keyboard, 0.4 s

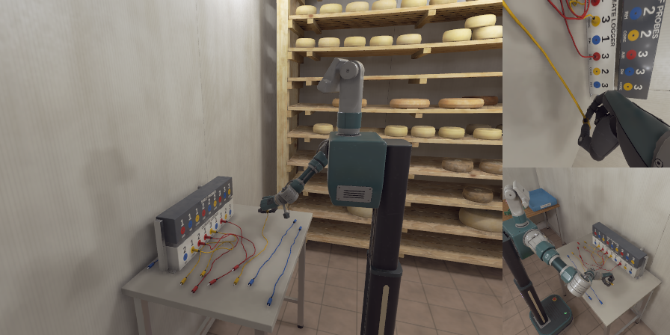R 72 671 1496, 0 71 70, -100 0 0, 2, tips 17 34 106, 19 58 108, 6 45 64, -10 41 58, -21 41 52. Base. Camera 733, -1 27 96, 100 2 0

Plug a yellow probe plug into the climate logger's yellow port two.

> a40 f1 s6 q16 x2 thumb 1 4 -1 index 1 -2 -1 middle 0 0 -1 ring -1 1 0 little 0 1 -1
